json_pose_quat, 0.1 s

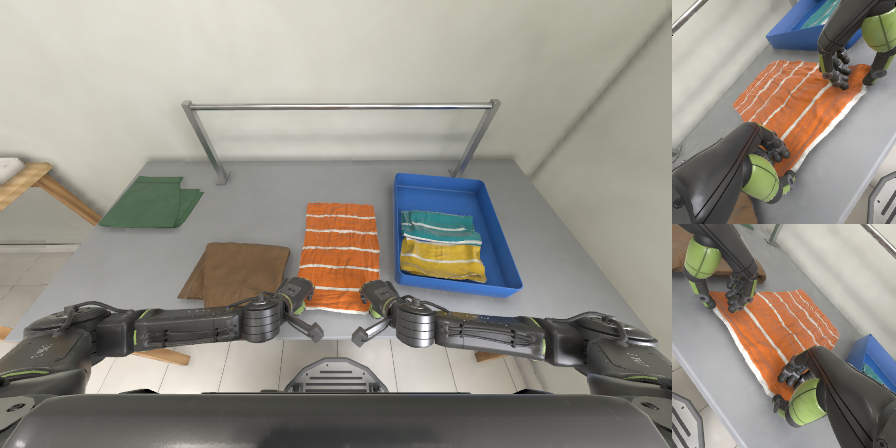R 303 -93 14, 0 1 -100, 94 34 1, 20, tips 16 34 122, 21 67 124, 4 71 124, -12 69 121, -28 71 109. L 312 88 14, 1 0 -100, -94 35 -1, 20, tips 16 -34 122, 21 -67 124, 4 -70 124, -13 -69 122, -27 -71 109. Base. Head 0 52. Camera 96 0 653, 61 0 -79, 0 -100 0
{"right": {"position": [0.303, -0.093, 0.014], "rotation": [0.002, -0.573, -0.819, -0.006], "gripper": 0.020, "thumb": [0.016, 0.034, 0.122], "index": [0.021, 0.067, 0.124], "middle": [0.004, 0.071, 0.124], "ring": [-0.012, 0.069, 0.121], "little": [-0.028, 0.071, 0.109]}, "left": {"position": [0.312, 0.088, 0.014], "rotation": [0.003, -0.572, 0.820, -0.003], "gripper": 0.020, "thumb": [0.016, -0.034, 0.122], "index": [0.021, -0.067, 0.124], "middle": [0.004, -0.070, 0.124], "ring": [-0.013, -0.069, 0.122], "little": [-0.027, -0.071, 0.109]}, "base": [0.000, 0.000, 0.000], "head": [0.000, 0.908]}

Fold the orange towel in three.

{"right": {"position": [0.304, -0.093, 0.012], "rotation": [0.003, -0.574, -0.819, -0.004], "gripper": 0.001, "thumb": [0.017, 0.048, 0.118], "index": [0.021, 0.058, 0.122], "middle": [0.004, 0.065, 0.123], "ring": [-0.012, 0.065, 0.121], "little": [-0.028, 0.067, 0.109]}, "left": {"position": [0.312, 0.089, 0.012], "rotation": [0.003, -0.572, 0.820, -0.002], "gripper": 0.002, "thumb": [0.017, -0.047, 0.118], "index": [0.021, -0.059, 0.122], "middle": [0.004, -0.064, 0.123], "ring": [-0.013, -0.066, 0.122], "little": [-0.027, -0.067, 0.109]}}
